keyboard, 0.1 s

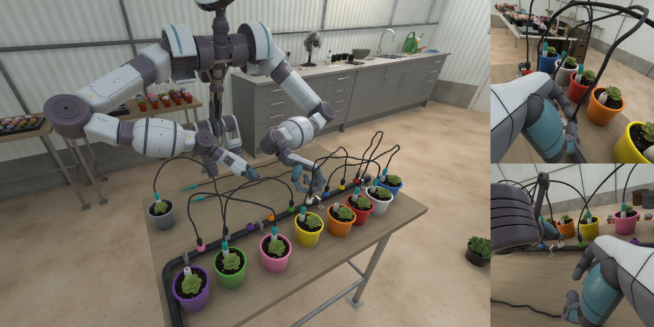R 25 555 777, 62 71 34, 47 0 -88, 10, tips 24 36 133, 26 80 135, 9 54 93. L 234 563 651, 9 72 -69, -99 0 -13, 0, tips 26 -44 133, 29 -72 135, 9 -56 79. Base. Camera 637, -2 54 84, 100 3 0

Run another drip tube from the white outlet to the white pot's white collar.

R> x1 L> f3
